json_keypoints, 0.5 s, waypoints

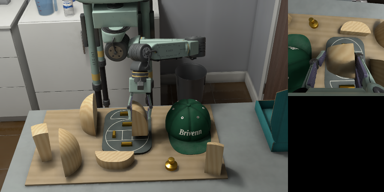R 655 99 926, 47 -5 -88, 1 -100 6, 60. Base. Camera 1820 138 1898, -80 -1 -60, 1 100 -4
{"arm": {"points": [598.2, 105.5, 1031.7, 654.9, 139.0, 923.7, 655.3, 59.5, 928.7]}, "base": [0.0, 0.0, 0.000]}

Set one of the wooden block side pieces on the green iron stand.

{"arm": {"points": [598.0, 105.8, 1019.6, 654.7, 134.5, 911.9, 655.1, 64.3, 916.3]}}
